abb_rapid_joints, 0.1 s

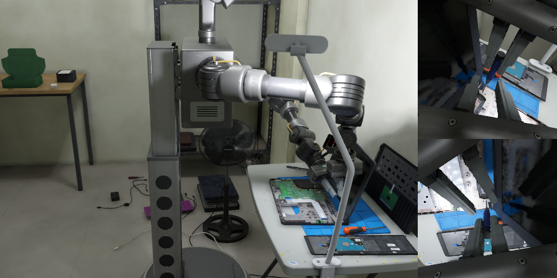R joints 92 28 -120 99 -64 -7 63, 522 -252 124, 6 -7 -100, 99 12 5, 11. L joints 61 0 -108 76 1 -18 72, 516 -217 105, 34 -82 -46, -92 -39 1, 27. Torso joints 738. Base. Camera 0 -1473 803, 4 93 -36, 100 -4 1
T_ROB_R: MoveAbsJ [92.2,28.1,-119.9,98.5,-64.0,-6.9,62.9], vmax, fine, tool0;
T_ROB_R: g_MoveTo 11.1;
T_ROB_L: MoveAbsJ [60.7,0.2,-107.7,76.1,1.4,-17.6,71.8], vmax, fine, tool0;
T_ROB_L: g_MoveTo 27.2;
Set_torso [738.5];
Set_base [0.0,0.0,0.0];

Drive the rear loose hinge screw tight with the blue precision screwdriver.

T_ROB_R: MoveAbsJ [91.3,28.1,-119.0,97.4,-64.6,-6.7,67.8], vmax, fine, tool0;
T_ROB_R: g_MoveTo 0.3;
T_ROB_L: MoveAbsJ [58.8,-0.1,-107.2,77.5,3.7,-23.5,71.2], vmax, fine, tool0;
